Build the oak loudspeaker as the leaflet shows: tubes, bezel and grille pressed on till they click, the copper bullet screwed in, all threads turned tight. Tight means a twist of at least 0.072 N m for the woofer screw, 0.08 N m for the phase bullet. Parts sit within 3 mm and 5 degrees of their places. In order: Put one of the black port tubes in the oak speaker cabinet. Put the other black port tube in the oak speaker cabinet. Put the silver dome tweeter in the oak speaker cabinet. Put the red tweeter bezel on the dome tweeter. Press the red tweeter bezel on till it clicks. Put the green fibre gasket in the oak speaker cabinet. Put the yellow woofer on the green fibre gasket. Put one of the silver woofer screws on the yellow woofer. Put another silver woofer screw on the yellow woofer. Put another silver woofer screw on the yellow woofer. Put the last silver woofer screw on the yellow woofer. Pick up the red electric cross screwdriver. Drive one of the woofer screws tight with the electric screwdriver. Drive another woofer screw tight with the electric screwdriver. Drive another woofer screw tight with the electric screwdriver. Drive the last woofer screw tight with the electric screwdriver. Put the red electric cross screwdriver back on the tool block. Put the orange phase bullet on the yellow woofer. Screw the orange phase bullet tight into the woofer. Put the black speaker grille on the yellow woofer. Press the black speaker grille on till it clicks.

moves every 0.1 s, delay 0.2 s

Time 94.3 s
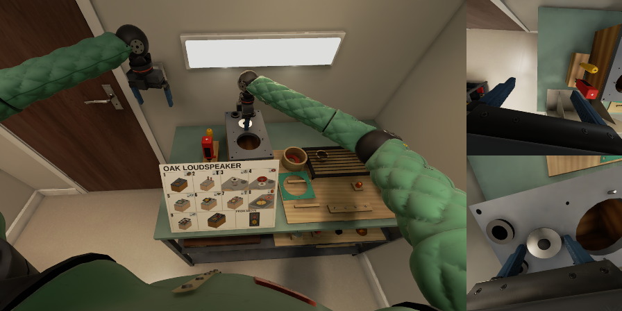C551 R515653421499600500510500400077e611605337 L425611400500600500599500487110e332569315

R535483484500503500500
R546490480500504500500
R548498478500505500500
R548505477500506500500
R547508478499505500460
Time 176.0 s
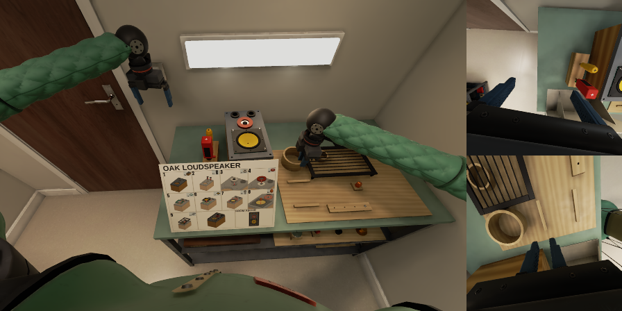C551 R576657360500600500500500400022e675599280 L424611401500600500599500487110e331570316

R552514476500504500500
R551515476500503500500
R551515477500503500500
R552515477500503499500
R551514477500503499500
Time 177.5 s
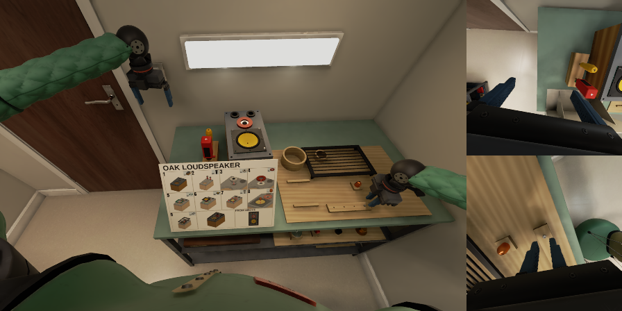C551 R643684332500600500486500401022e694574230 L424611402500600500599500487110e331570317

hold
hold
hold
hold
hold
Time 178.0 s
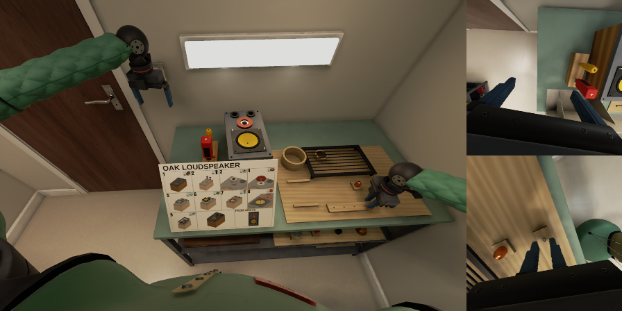C551 R643685332500600500486500401022e694575230 L424611401500600500599500487110e331570317

R498498500
R497498500
hold
hold
hold
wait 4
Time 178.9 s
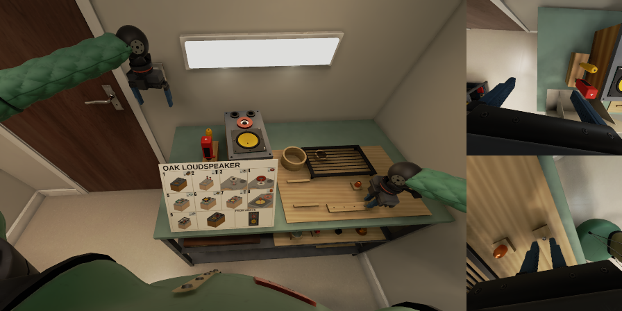C551 R642685332500600500486500401022e694575230 L424611401500600500599500487110e331570317

hold
R499505499500501500500
R499511500e498508510
R499512500
R500509500
R499507498
R499504499
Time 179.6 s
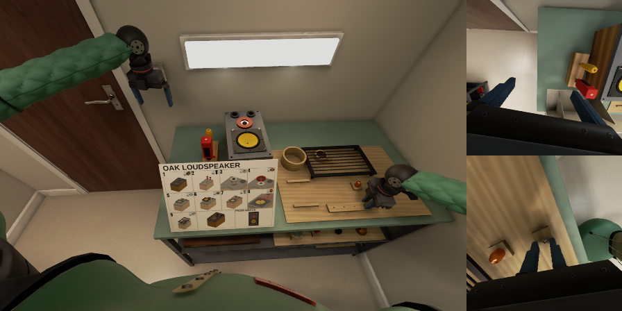C551 R642690332500600499485499401022e694577232 L424611401500600500599500487110e331570317

hold
hold
R500500499501500500478
hold
hold
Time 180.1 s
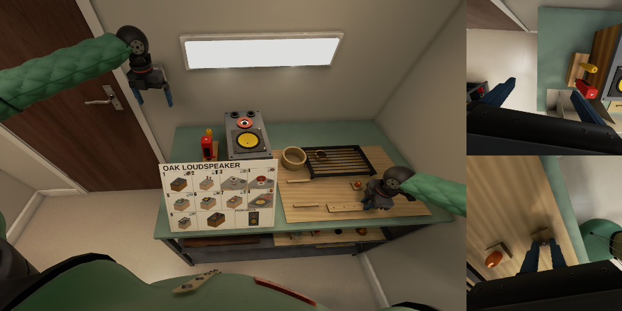C551 R642691332500600500485500401009e694578232 L424611401500600500599500487110e331570317

hold
hold
hold
R499488500
R497476501
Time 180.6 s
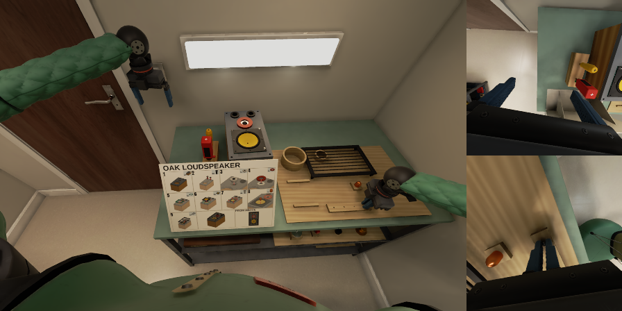C551 R642691332500600500485500401008e694578232 L424611402500600500599500487110e331570317

R485468508
R469469516500499500500
R458472523500498499500
R455477525500498500500
R453480527500497500500e489523542
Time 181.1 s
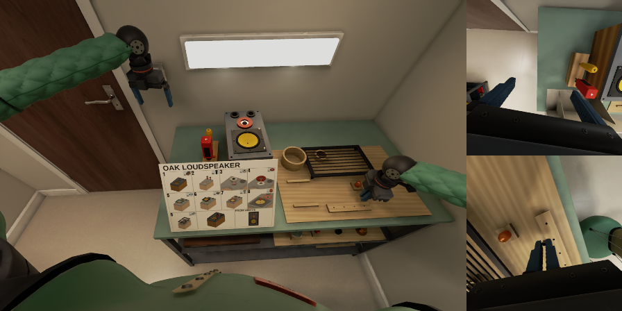C551 R632678338500600500487501401007e693579236 L424611401500600500599500487110e331570317

R453479527500497500500
R454480525500497500500
R452480524500497500500
R452480523500498500500
R451480522500498500500
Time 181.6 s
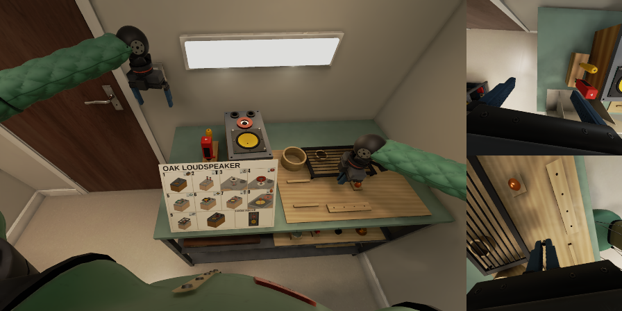C551 R607668352500600500492500400007e687589256 L424611401500600500599500487110e331570316

R451481519500497500500
R451481518500497500500e476516547
R449480516500497500500e474513548
R450480515500497500500e472512547
R450480514e470512546
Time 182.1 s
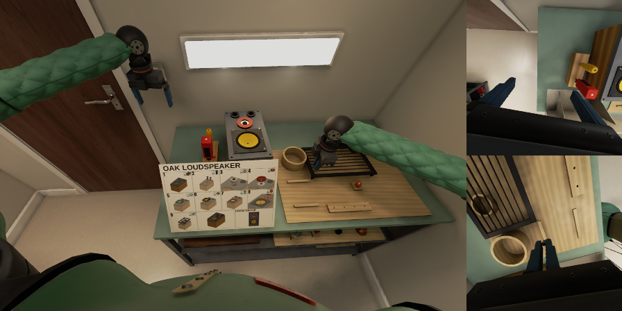C551 R581658362500600500497500400007e676598279 L424611401500600500599500487110e331570316

R449480514501498501500e467511546
R448481513501497501500
R448482513500497500500
R447484511500497500500
R447486510500497500500
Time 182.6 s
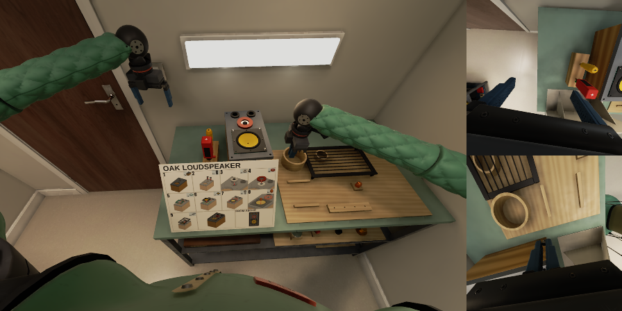C551 R554649370500600500501500400007e660602301 L424611401500600500599500487110e331570316

R447489507501497500500
R446490506501497500500
R445492504
R445493503500498501500
R448496503500497501500e455503530
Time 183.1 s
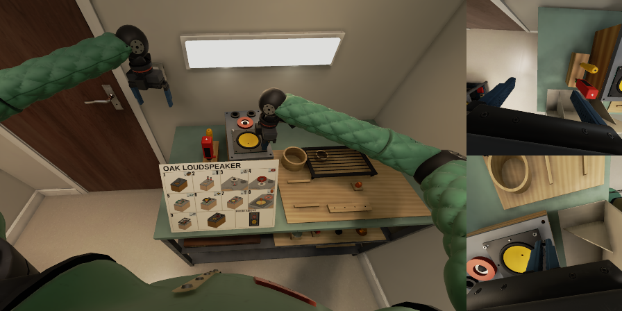C551 R526643374501600501506501400007e638606320 L425611400500600500599500487110e332569316

R451498502
R465502501
R477506500
R490508500
R497507498
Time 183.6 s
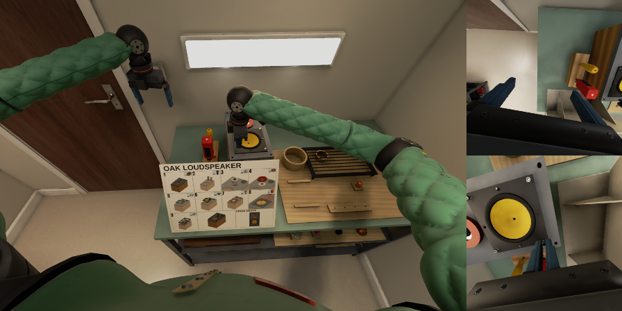C551 R504644376500600500509500400007e621608331 L425611400500600500599500487110e332569316

R501504498
hold
hold
hold
hold
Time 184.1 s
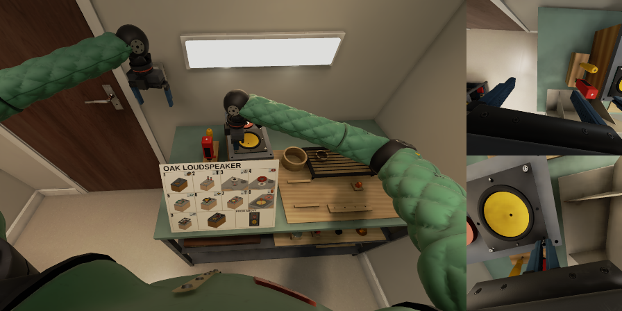C551 R503646376500600500509500400007e620609331 L425611400500600500599500487110e332569316

hold
R502498498
R503498498
hold
hold
hold
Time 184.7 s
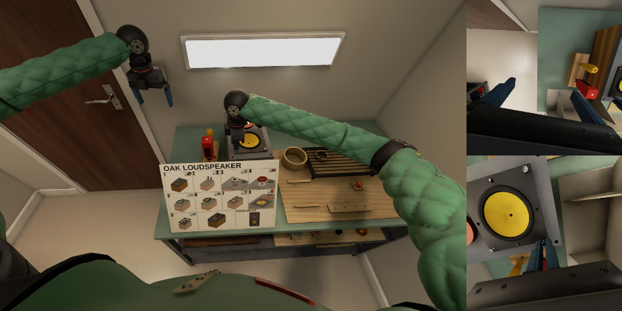C551 R504646375500600500509501400007e621609330 L425611400500600500599500487110e332569316

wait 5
R501499499
R501501499
R501502498500499500500
R501502498
R501502499
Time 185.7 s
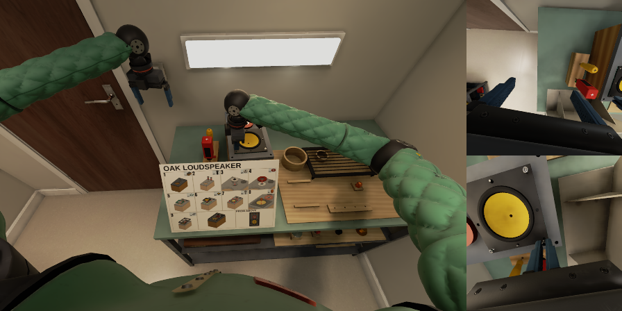C551 R504647375500600500509500400007e621610330 L425611400500600500599500487110e332569316

R501502499
R501502499
R501502499
R501503498
R501503498
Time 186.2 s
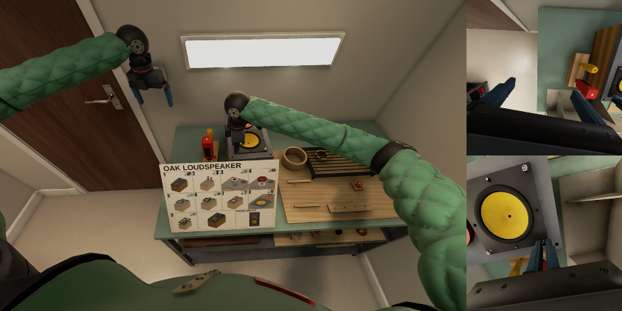C551 R504649375500600500510500400007e621610330 L425611400500600500599500487110e332569316

R501503499
R501503499
R501503499
R501503499
R501502499
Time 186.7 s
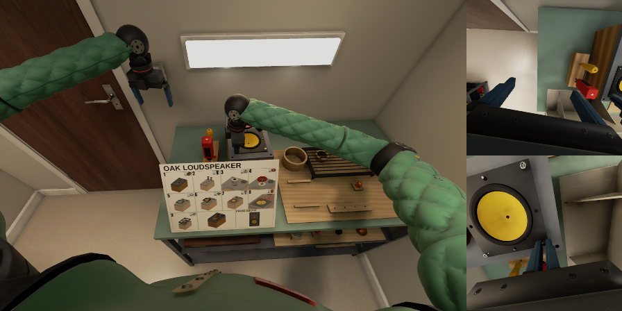C551 R504651375500600500510500400008e621611329 L425611400500600500599500487110e332569316

R501498499
hold
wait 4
R501498498500500500512
hold
hold
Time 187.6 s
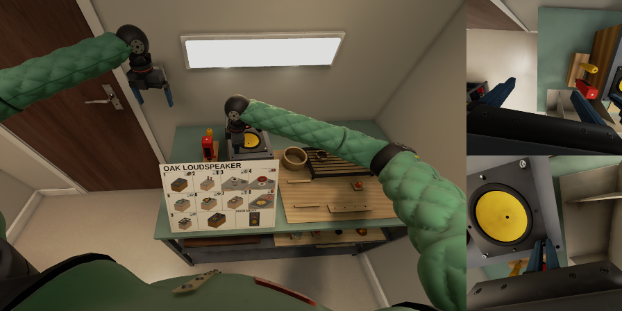C551 R504651375500600500510500400007e621611329 L425611400500600500599500487110e332569316

R500499499
hold
hold
hold
R499487499
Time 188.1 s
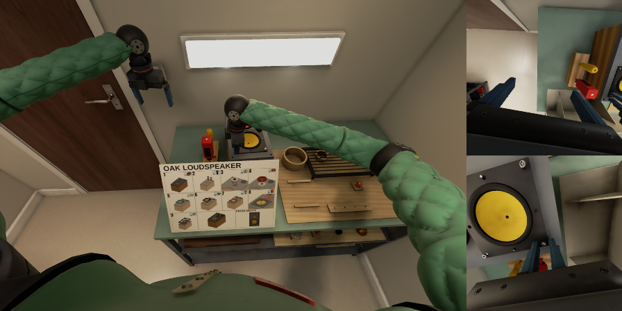C551 R504651375500600500510500400019e621611329 L425611400500600500599500487110e332569316

R494476500
R481469504501501500500e479486518
R468469507500503500500e470472528
R457468509500505500500e460469532
R455471510500506500500e456475528
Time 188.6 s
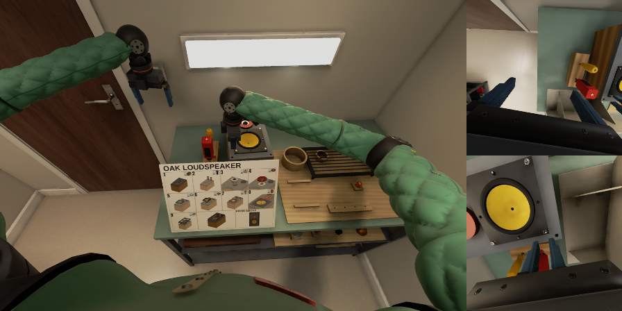C551 R496641377500600500508500400019e613604336 L425611400500600500599500487110e332569316

R456476509500505500500e457471526
R460479509500504500540e460471523
R475493506500502500540e472488512
R487507502500501501540e483505503
R497511499500500501528e491507500
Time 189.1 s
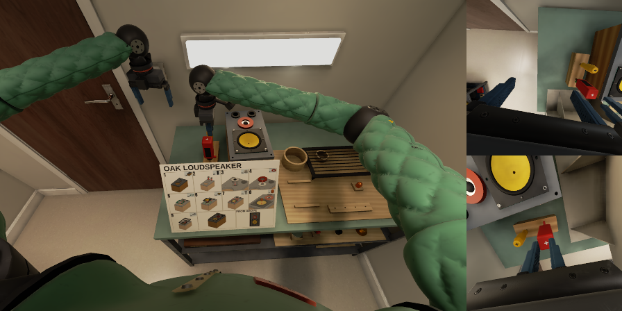C551 R475630382501600500500500400038e596591348 L426611400500600500599500487110e333569316

R500509499
R501503499
hold
hold
hold
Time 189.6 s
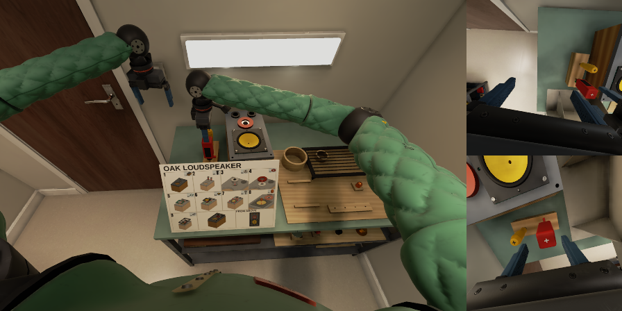C551 R474635382500600500500500400066e595593347 L425611400500600500599500487110e332569316

hold
hold
hold
hold
hold
hold
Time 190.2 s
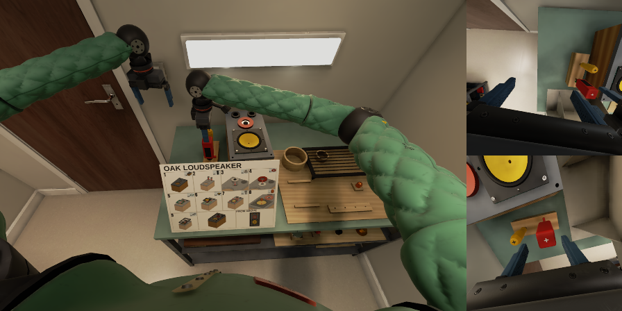C551 R474635382500600500500500400066e595593347 L425611400500600500599500487110e332569316

hold
R499509497
R497519495501501500500
R497525496
R499525498
R501527498
R501526498
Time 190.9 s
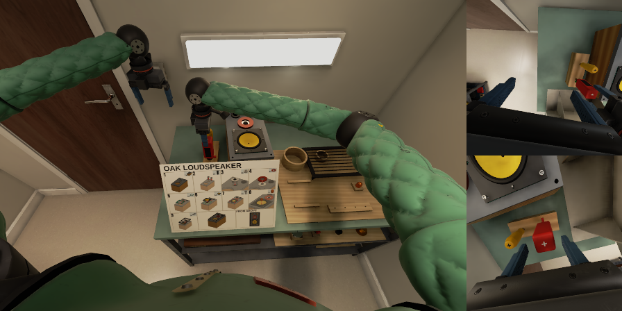C551 R473643382500600501499501400066e594598346 L425611400500600500599500487110e333569316

R501523499
R501520499
R501514499
R501508498
R501502498
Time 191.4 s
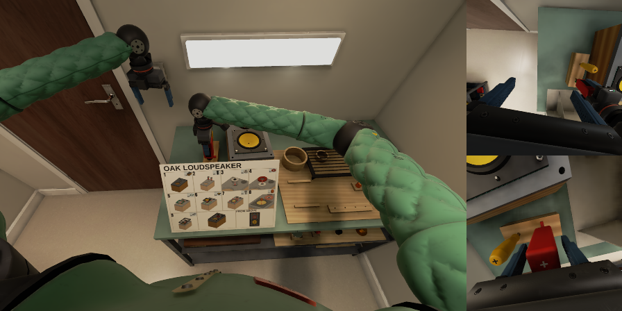C551 R473656382500600500499500400066e594604343 L425611400500600500599500487110e332569316

hold
R501499499500500500460
R501499499500500500460
R500499499500500500460
R500498498500500500460
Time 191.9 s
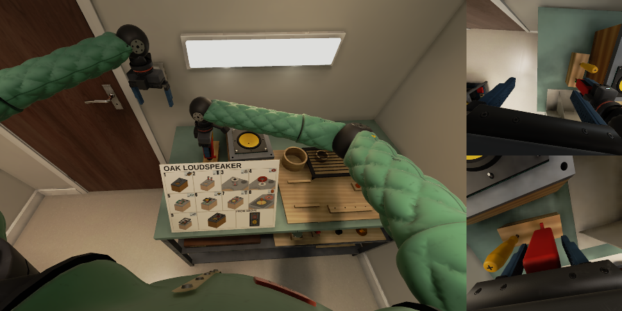C551 R473657382500600501499501400065e594605343 L425611400500600500599500487110e332569316

R501498498500500500490
R501498499500500500490
R501498499500500500490
hold
hold
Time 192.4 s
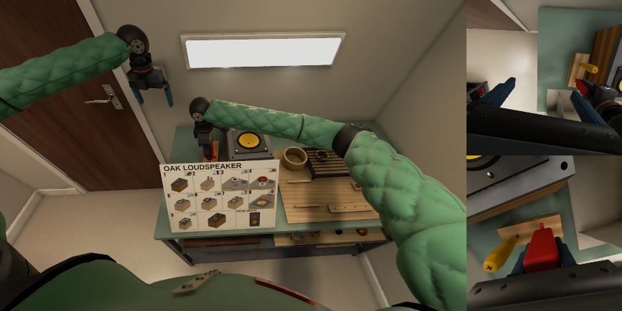C551 R473658382501600500499500400042e594605343 L425611400500600500599500487110e333569316

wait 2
R501488499
R501475499
R500461499
R502453499e497479509
R507450504e501475509
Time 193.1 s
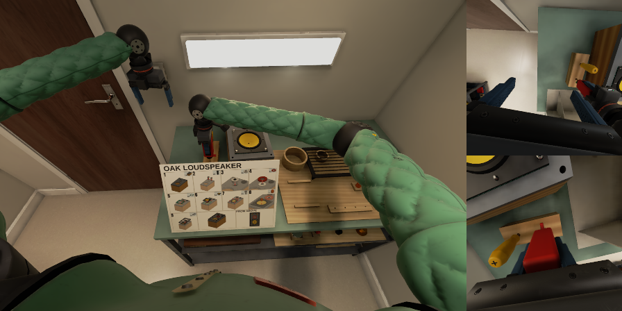C551 R473652381501600500499500400042e594601345 L425611400500600500599500487110e332569315

R514450510500499500500e505474508
R520453516500498500500e508475506
R524457520500497500500e510477504
R527459522500497500500e511477503
R528459523500497499500e510476503
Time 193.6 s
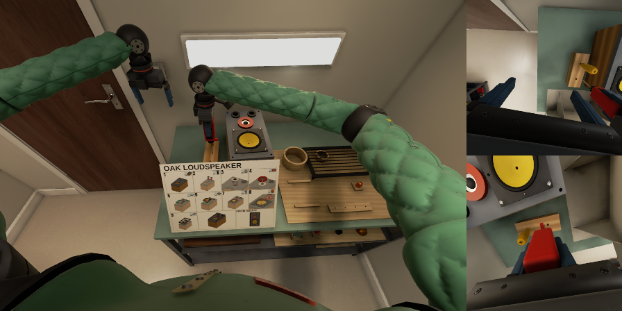C551 R479627387501600501501501400042e599587348 L426610400500600500599500487110e333569316

R529462523500496499500e512465504
R529465524500496499500e515459503
R530473525500497500500e513469501
R529483523500498500500
R522496517
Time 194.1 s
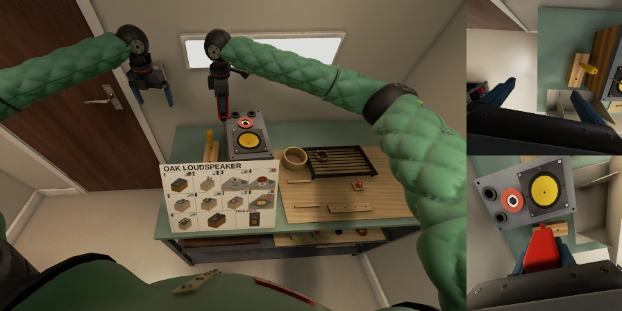C551 R493609400502600500508500400042e608570348 L425611400500600500599500487110e332569315

R513505510501499500500
R505508503
R501506499
hold
R501499498
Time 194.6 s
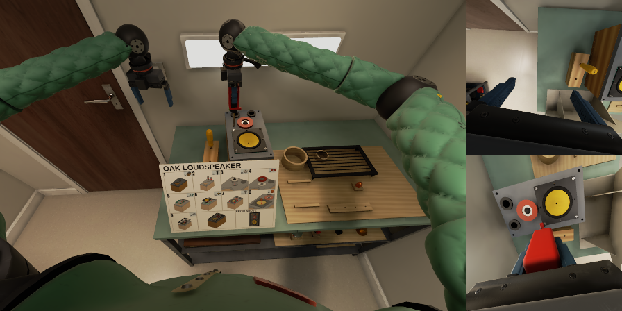C551 R501610407501600501509500400042e611571347 L425610400500600500599500487110e332569315

hold
hold
hold
hold
hold
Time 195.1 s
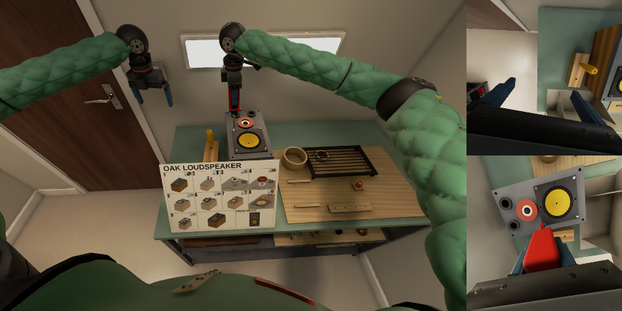C551 R501610407501600501509501400042e612571347 L425610400500600500599500487110e332569315

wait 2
R501499498
R501500498
R501501498
R501501498
R501502498
R501502498
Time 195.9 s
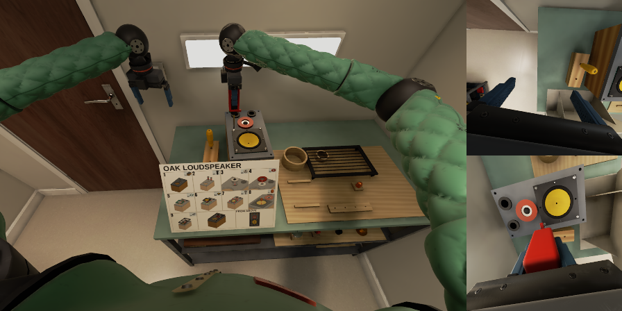C551 R501612406501600501509501400042e612572347 L425610400500600500599500487110e332569315

R501502498
R501502498
R501502499
R501504499
hold
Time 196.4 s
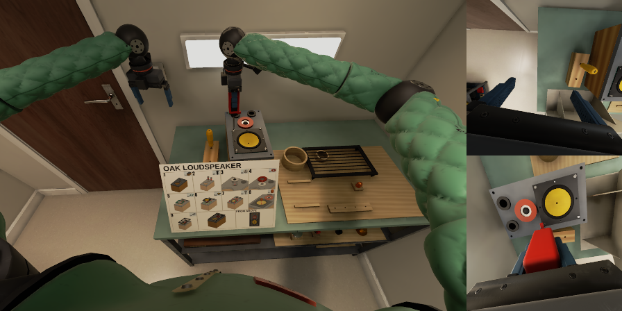C551 R501613406501600501509501400042e612573347 L425610400500600500599500487110e332569315

hold
R501504499499501500500
hold
hold
hold
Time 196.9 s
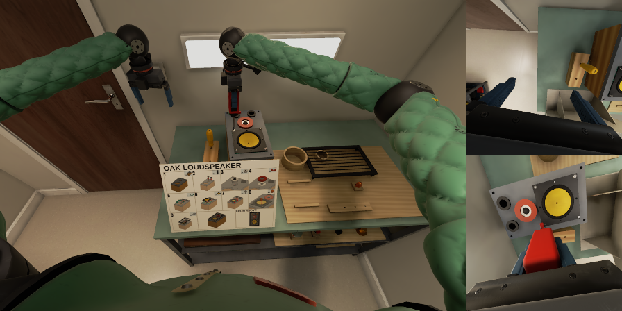C551 R501614407501600500509500400042e611573347 L425611400500600500599500487110e332570316

R502504498
hold
R501504498
hold
R501504498
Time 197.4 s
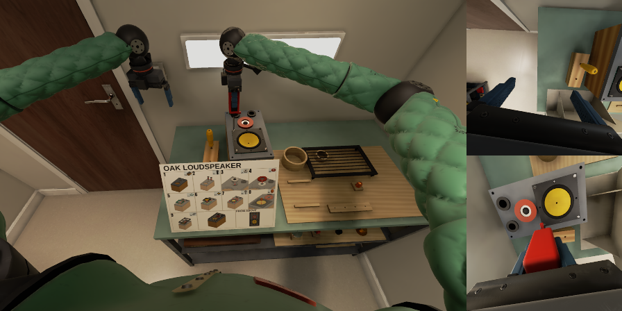C551 R501614407501600500509500400042e612573347 L425611400500600500599500487110e332569316

hold
hold
R501504498
hold
R501504498500501499500
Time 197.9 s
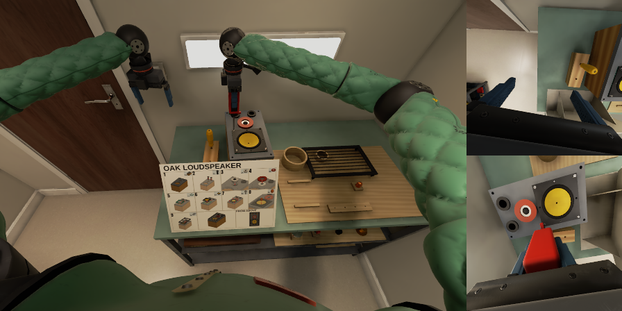C551 R501614407501600500509500400042e611573347 L425611400500600500599500487110e332569316

hold
hold
R502504498500500500500
hold
hold
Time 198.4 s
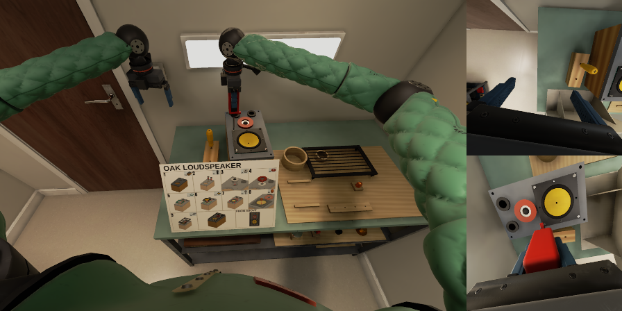C551 R501614407501600500508500400042e611573347 L425611400500600500599500487110e332569316

hold
R501504498
hold
hold
hold
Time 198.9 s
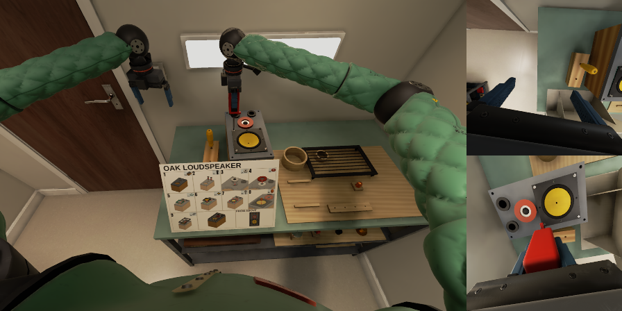C551 R501614407501600501508501400042e611573347 L425610400500600500599500487110e332569316

hold
hold
R502504498
hold
hold
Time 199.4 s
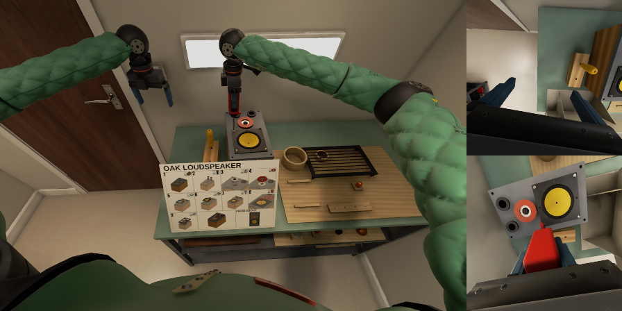C551 R501614407501600501508501400042e612573347 L425610400500600500599500487110e332569316

hold
R501504499500501499500
hold
hold
R502503498500500500500
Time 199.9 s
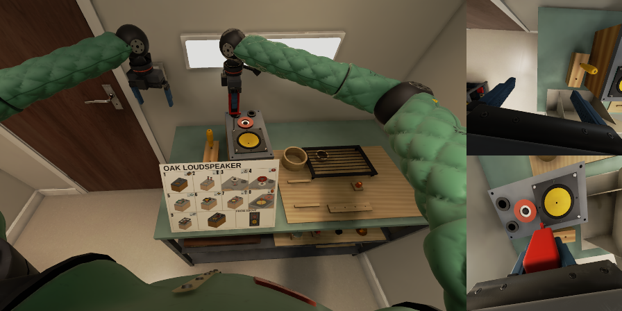C551 R501614407501600501507500400042e611573347 L425610400500600500599500487110e332569316

hold
hold
R501503498
hold
hold
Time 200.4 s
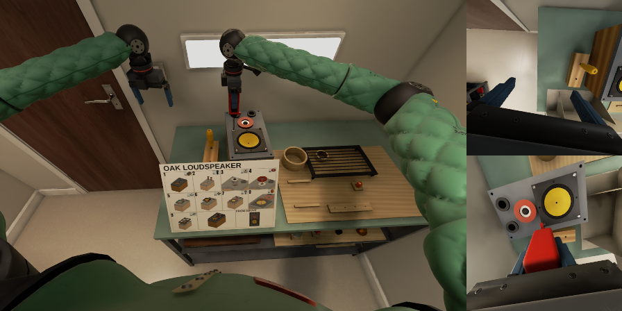C551 R501615407501600501507501400042e612574347 L425610400500600500599500487110e332569316

hold
hold
hold
R501498499500500500500
hold
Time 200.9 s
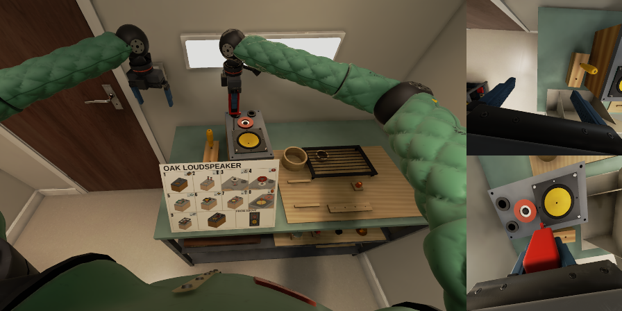C551 R501615407501600501508501400042e612573347 L425610400500600500599500487110e332569316

hold
hold
hold
R501496498501500500500
R501493498500498500500
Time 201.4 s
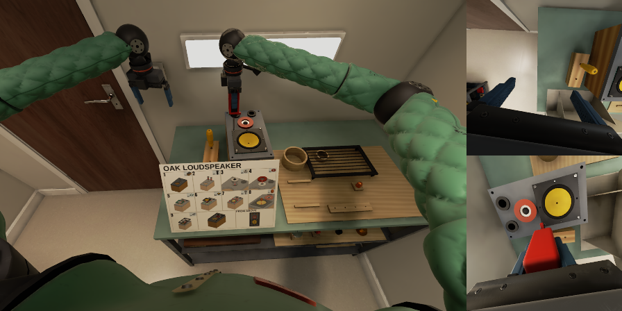C551 R501615406501600500509500400042e612573346 L425610400500600500599500487110e332569315

R501487498
R504480499
R517481500
R532488501
R545494502500501500500
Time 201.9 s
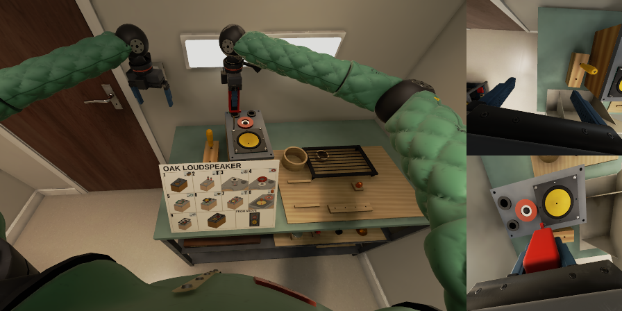C551 R502610406501600500511500401042e614571346 L425610400500600500599500487110e332569315

R549497503500502500500
R547499503e525501487
R540499503500501500500e520500489
R530499502e514499492
R521500500
